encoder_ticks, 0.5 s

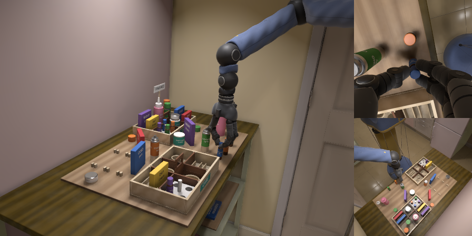R joints 98 57 -123 119 -65 -9 -12, 601 -364 90, 0 0 -100, -95 32 0, 8, tips 0 -16 176, 15 14 177, -15 15 178. Torso joints 854. Base. Camera 330 689 568, 39 -86 -34, -90 -43 5
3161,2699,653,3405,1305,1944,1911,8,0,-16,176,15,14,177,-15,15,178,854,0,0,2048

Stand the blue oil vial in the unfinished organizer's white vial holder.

3218,2673,679,3442,1253,1994,1883,0,0,-11,174,15,11,176,-15,9,176,854,0,0,2048
